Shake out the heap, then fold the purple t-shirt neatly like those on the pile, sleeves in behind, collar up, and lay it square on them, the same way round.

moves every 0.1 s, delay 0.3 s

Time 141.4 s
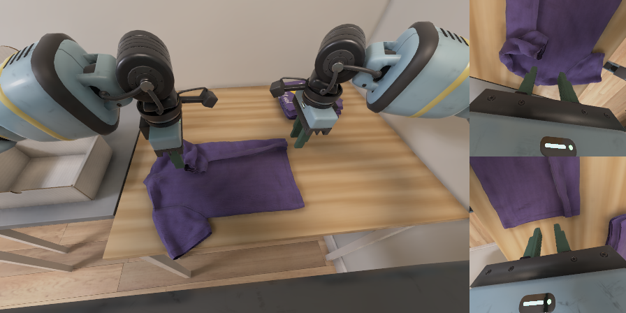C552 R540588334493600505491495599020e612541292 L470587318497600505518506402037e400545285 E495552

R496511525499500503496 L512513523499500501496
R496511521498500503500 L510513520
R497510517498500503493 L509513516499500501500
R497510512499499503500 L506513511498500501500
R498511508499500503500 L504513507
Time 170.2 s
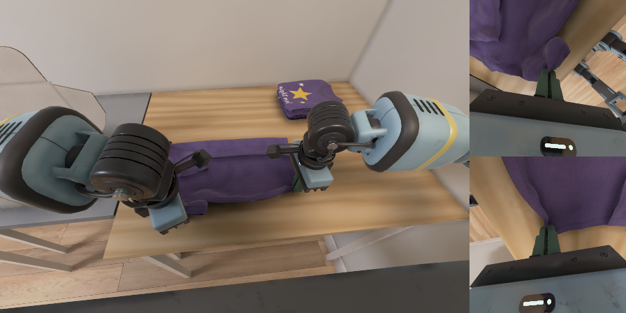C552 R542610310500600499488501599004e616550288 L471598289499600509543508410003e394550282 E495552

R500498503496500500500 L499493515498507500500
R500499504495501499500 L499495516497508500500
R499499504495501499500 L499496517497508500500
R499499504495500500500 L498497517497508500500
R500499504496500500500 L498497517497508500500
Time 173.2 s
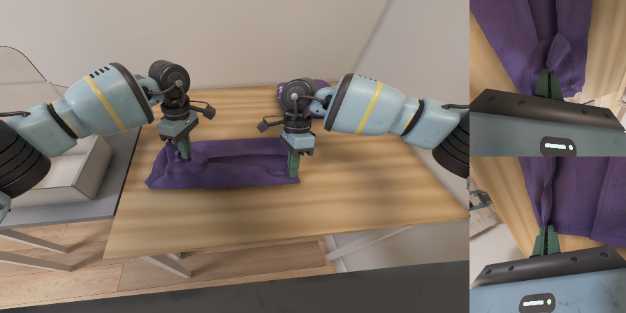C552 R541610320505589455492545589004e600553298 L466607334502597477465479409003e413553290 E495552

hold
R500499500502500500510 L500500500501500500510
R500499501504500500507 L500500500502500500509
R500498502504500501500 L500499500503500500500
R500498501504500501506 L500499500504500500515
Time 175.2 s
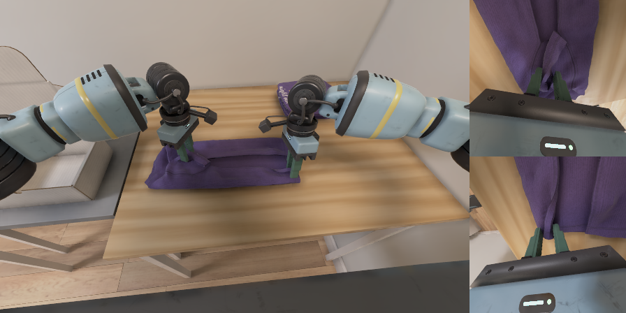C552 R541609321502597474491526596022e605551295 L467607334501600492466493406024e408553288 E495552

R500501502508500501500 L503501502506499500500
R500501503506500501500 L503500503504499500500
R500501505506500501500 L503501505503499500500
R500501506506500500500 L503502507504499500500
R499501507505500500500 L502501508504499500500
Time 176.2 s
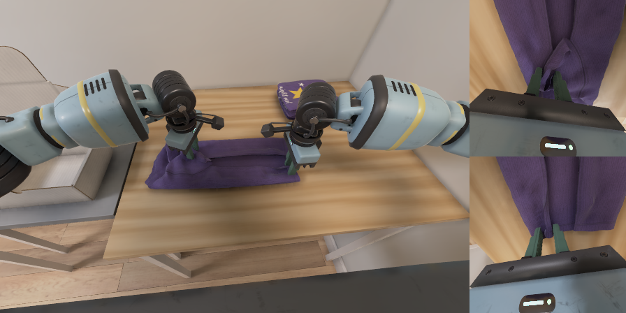C552 R541610326499600502491498600022e611549292 L470609338498599512470511405024e407552288 E495552

R500501508504500501500 L502500509503499500500
R500501508503500500500 L502500510
R499501508503500500500 L502500510502500500500
R498500509503500500500 L502500510502499500500
R499500509503500500500 L502500510502499500500
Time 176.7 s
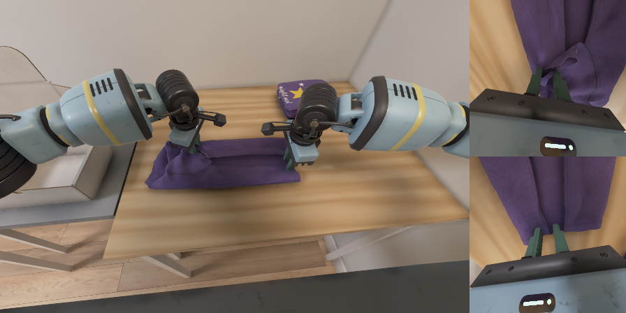C552 R540610331499599511491489599022e611549292 L471609343498598518471516406024e409552289 E495552

R499500509503500500500 L502500510502499500500
R500501509503500501500 L502500509502499500500
R499500509503500501500 L501500509502499500500
R499500509503500500500 L500500508502499500500
R499499508502500500500 L500499506502499500500
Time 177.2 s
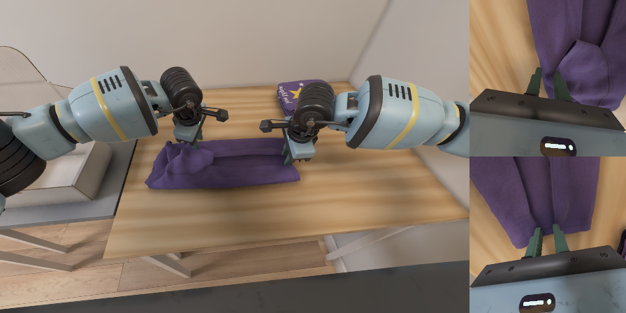C552 R540610336499599517491483598022e610549293 L472609349498598521473520406024e412552290 E495552

R500497507 L500497504501498500500
R500493507501500500500 L500494503501498499500
R501488507 L500489503500498499500
R501484507 L499485503500497499500
R502481506 L499483503500497499500
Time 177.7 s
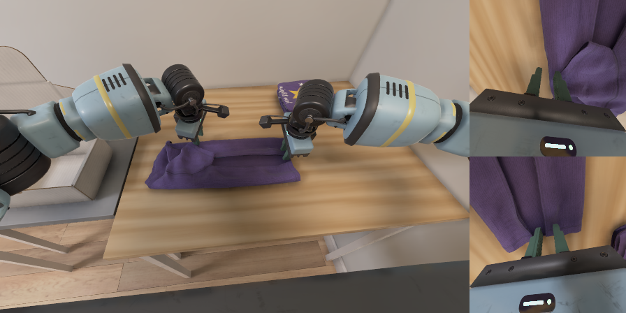C552 R539610340498598520491480598022e609550293 L473608352497597524475522406024e414551291 E495552

R502481505 L498483502500497499500
R502482505 L498485501500497500500
R501486503 L499487501500498500500
R500492502 L500492501
L500498500500499500500
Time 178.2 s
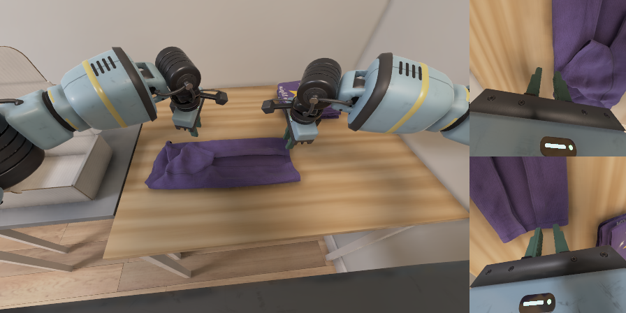C552 R540600344498598521491479597022e609546294 L472600354498597524481523405024e414548291 E495552

R500500500
hold
R500500499500500500497 L500500498500499500497
R499500496498496500500 L500500492499494499500
R498501492497492499500 L499501486497489498497
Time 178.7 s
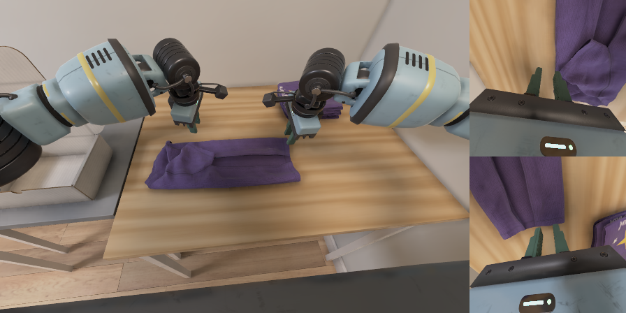C552 R540597344498598521491479597022e609544294 L472597354497597524483523404024e414546291 E495552

R497501489497490498500 L499502481496487498500
R496501487497490499495 L499502478497486498497
R495501485497490499500e500496500 L499502476497485497500
R496502485497490498497 L499502475496486497497
R496502485496490499500 L499502474496486498500
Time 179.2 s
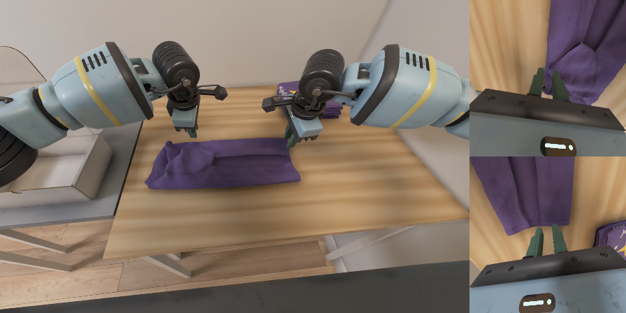C552 R539597340498599517479483596014e609544294 L471597347496598519499519402015e412547291 E495552

R496503484496490499500 L500503473496486498500
R496503484497490499500 L500504473496486498500
R496503485497490499497 L499504474496486498496
R496503486496490498500 L500504476496486498500
R496503487496490498500 L500504478496486498500
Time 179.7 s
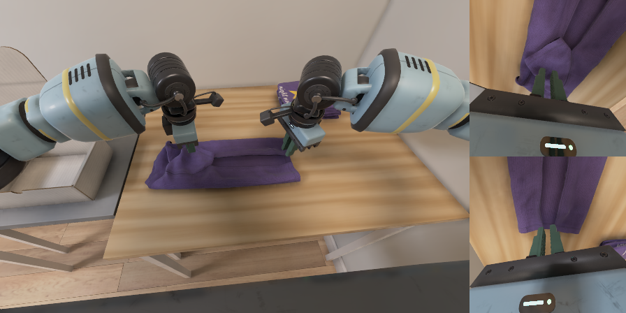C552 R537599333497599511463489592011e609544294 L471599335496599513524513404012e407549288 E495552

R497504488497491499500 L501505481497486498500
R498504489497491499494 L501505483497486498494
R499504492497490499500 L500505487496486498500
R499504494497490499500 L500505491496486498500
R500507496498494499500 L500508495498491498500
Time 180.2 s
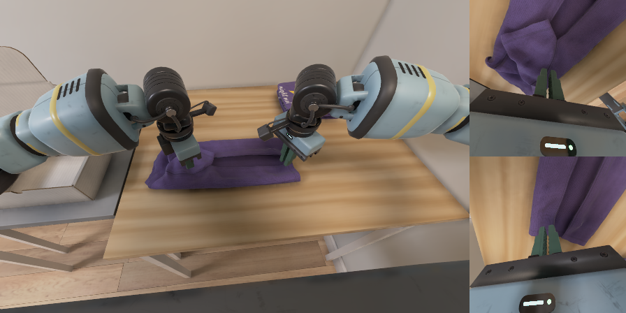C552 R535601325499600504444496583000e608544294 L471601321498600505552505415000e403553286 E495552

R501510497 L501511497
R500513498 L500514498
R500516498 L501515498
R500517498 L500516498
R500516499 L500516499
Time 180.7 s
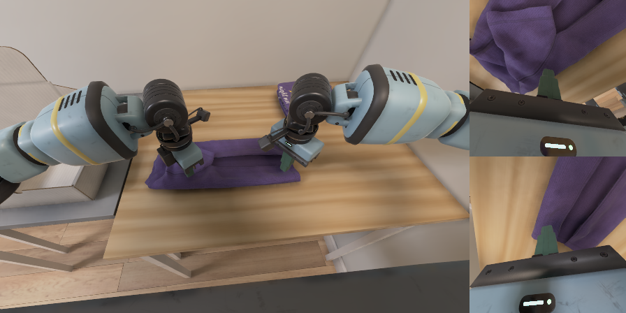C552 R535605322500600500435500576000e607546295 L471605317500600501565500424000e401557284 E495552

R500512499 L500513500
R501508499 L500508500
L500504499
R500502500
R500501499 L500500499
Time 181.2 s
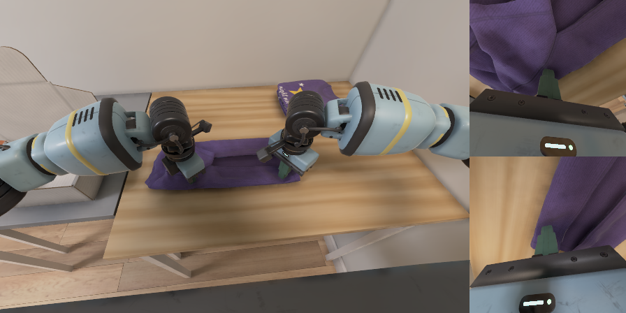C552 R535612321500600500435500576000e607550294 L471613316500600501565500424000e401561283 E495552

R500501498 L500500498
R500501496 L500500496
R500501494 L500501494
R500501492 L500501492
R500501490 L500500491
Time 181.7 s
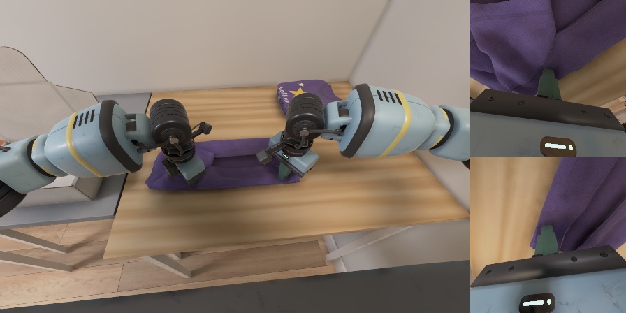C552 R535613321500600500435500576000e607551294 L471614316500600501565500424000e401561283 E495552

R500500489e503497499 L500500489
R500500488 L500501488
R500500487 L500501487e496498498
R500501486 L500500487
R500501486 L500500486
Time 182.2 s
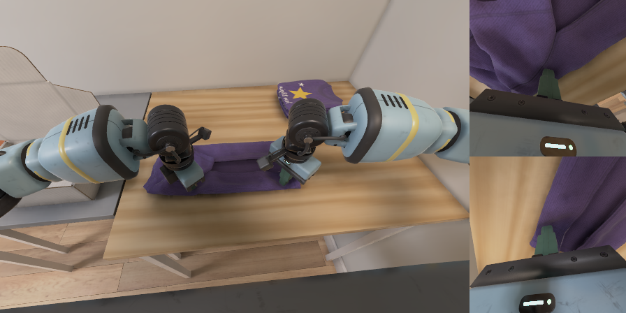C552 R535613316500600500435500576000e609550293 L471613311500600501565500424000e400561282 E495552

R500501486 L500501485
R500500485 L500501486
R500500485 L500500486
R500501486 L500500486
R500501487 L500501486
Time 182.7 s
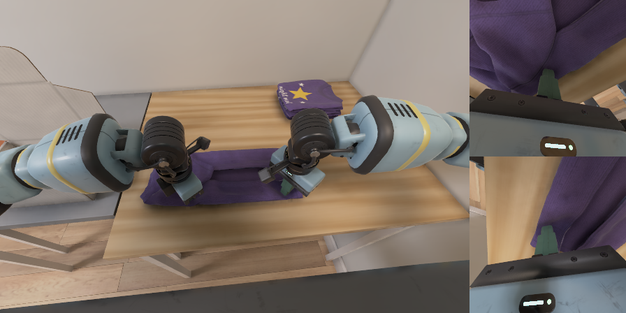C552 R535613308500600500435500576000e610550292 L471614303500600501565500424000e397562281 E495552

R500500487 L500501487
R500500488 L500500488
R500500489 L500500489
R500501490 L500501490
R500501492 L500501491
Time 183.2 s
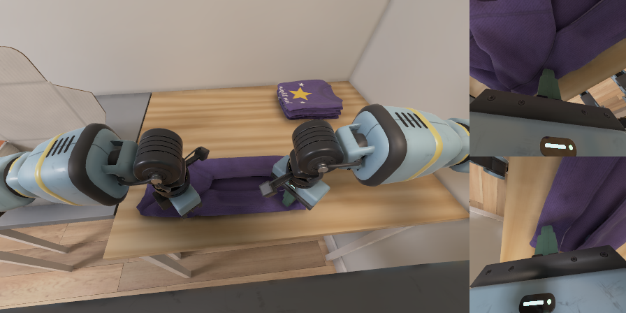C552 R535613301500600500435500576000e612551291 L471614296500600501565500424000e396563279 E495552

R500500493 L500500493
R500500495 L500500495
R500501497 L500501497
hold
R500499500 L500500500
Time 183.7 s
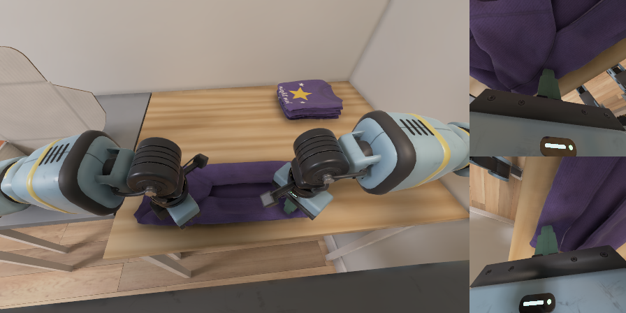C552 R535613296500600500435500576000e612552291 L471614291500600501565500424000e395563279 E495552

R499495500 L499495500
R498490500 L498490500
R496483500 L496483501
R495478500e495485505 L495478502
R495478499 L495477502
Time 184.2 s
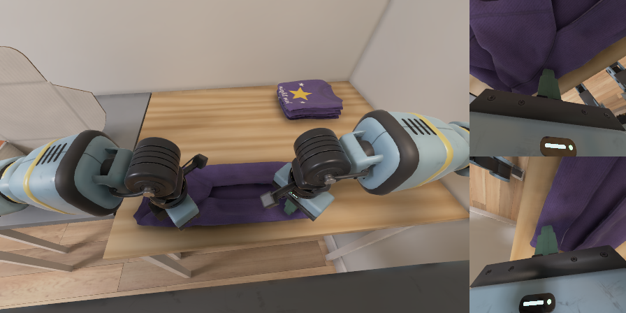C552 R535612295500600500435500576000e612552291 L471612290500600500565500424000e395563279 E495552

R496480499 L496480502
R498488500 L498488501
hold
hold
hold
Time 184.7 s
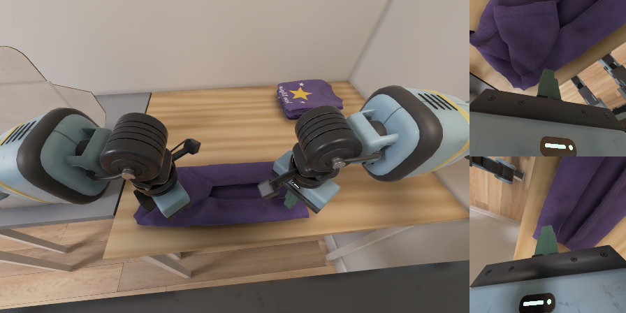C552 R533601295500600500435500576000e610545293 L469602291500600501565500424000e393558279 E495552

B500503500
B500509500
B500517500
B500522500
B500521500
B500515500
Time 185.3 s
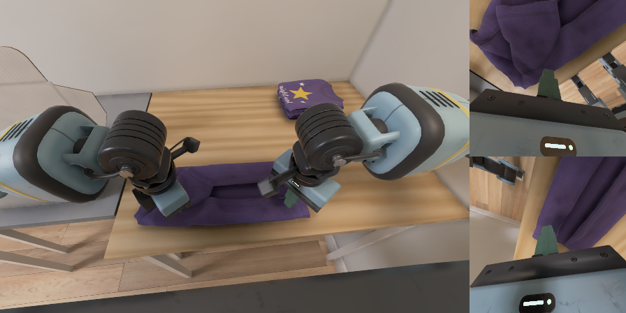C552 R532600295500600500435500576000e609545293 L468601291500600500565500424000e392557279 E495552

B500507500
hold
hold
hold
hold
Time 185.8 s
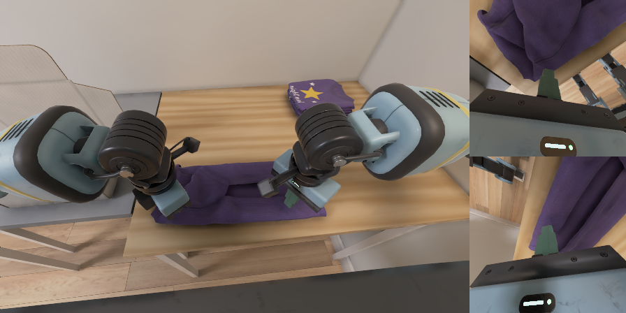C552 R533600295500600500435500576000e610545293 L469601291501600501565500424000e394557279 E495552

hold
R492500499500496499510 L498500505499494500510
R483500499501492499509 L496499510499488499511
R478500499501491499500 L494499513499486499500
R476500499501491499504 L494499515499486499506
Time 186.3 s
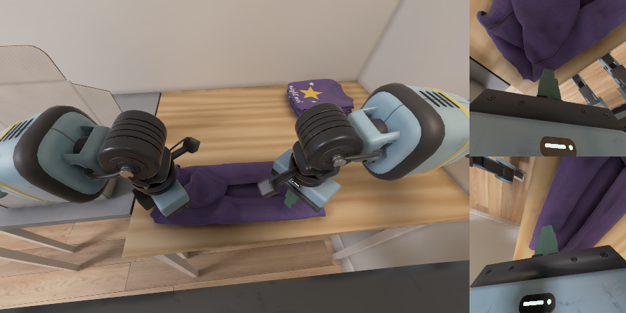C552 R533600295500600500435500576000e610545293 L469601291500600500565500424000e393557279 E495552

R475500498502491499500 L494499517499486500500
R473500498502492499504 L493499517498486500505
R471500499501492499500 L493499518498486499500
R470500498501491499504 L492499519499486499506
R469500498501491499500 L492499519499486499500
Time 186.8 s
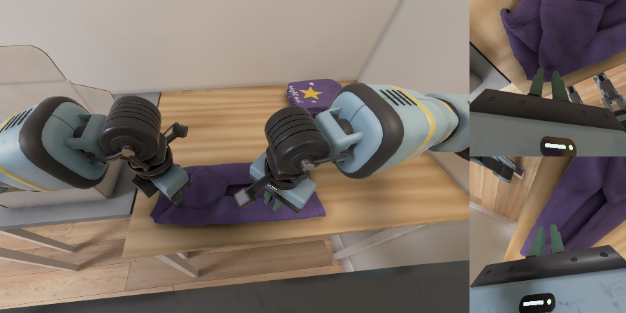C552 R521600294502600502424500565012e597545300 L466601299501600498581498442017e392557278 E495552

R468500498501491499504e464497507 L493499519499486499505
R467501498501491499500e465495506 L493500518499486500500
R467501497501491499504 L494500517499486500506
R468500497501491499500 L495499515499487499500
R467499498501491500504 L495499514499487499505
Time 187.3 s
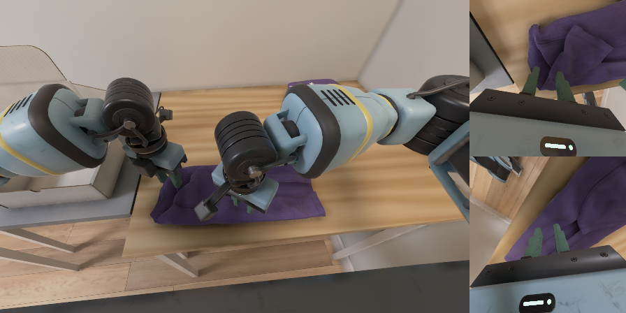C552 R504601293504600505414501552024e578545305 L462600309504600496594495466033e391557278 E495552

R468500498501491500500 L495500512499486500500
R468501498502491499504 L496500510499486500506
R469501498502491499500 L498499507499486499500
R470500498501491499504 L499500504499487499500
R471500498501491499500 L500500502499492500500
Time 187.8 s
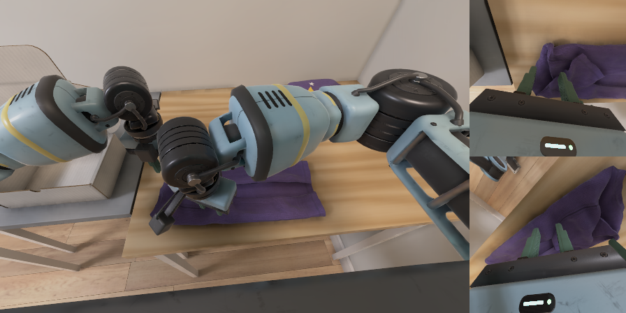C552 R486601292505600507407502536032e559544306 L459600317506600494599494492044e392557278 E495552

R473500498501491499503 L500500500
R475501499501491499500 L500501500
R477501499501492500504 L500502500
R479501499502492500500 L500502500
R481500499502491499504 L500502500
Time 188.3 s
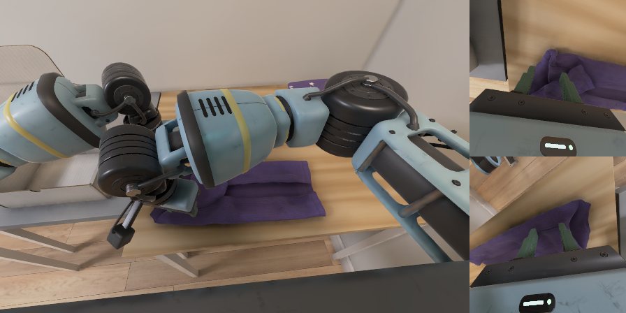C552 R470601291506599511402504520043e542543303 L458600319507600494599493510050e392557279 E495552

R484500499501491499500 L500503500
R488501499501492499500 L500503500
R494501500501495500500e493507497 L500502500
R498500500500498500500e499515499
R500500500500500500504e501518499
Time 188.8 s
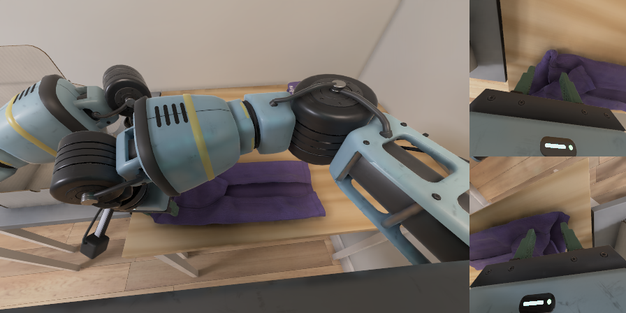C552 R460601290506599514400505505051e531542299 L458601319507600494599493509050e392558278 E495552

R499501500500498500500e498513498 L500501500
R496501500501494499500 L500503500
R496502500501494499500 L500505500
R497503500 L500505500
R498506500 L500507500
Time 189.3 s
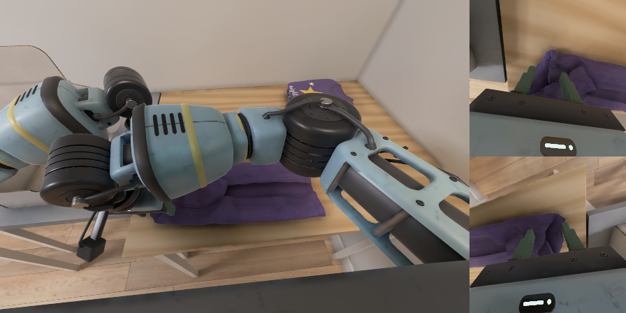C552 R457602290506599515400506497055e530549298 L458602319507600494599493509050e392558278 E495552

R498510500 L500510500
R498512499 L500512500
R499513499 L500512500
R499513500 L500512500
R499513500 L500512500
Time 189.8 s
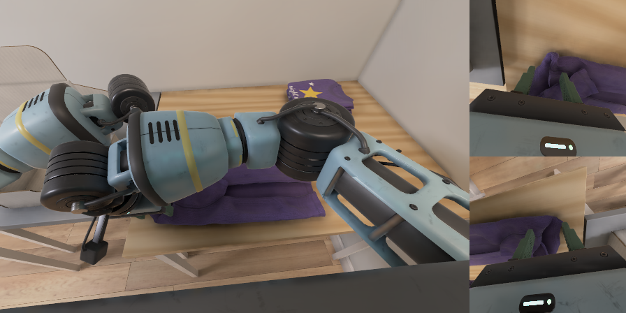C552 R456605290506599516401507492055e528550297 L458606319507600494599493509050e392560278 E495552

R499511500 L500511500
R500510500 L500510500
R500506500 L500506500
R500502500
L500501500
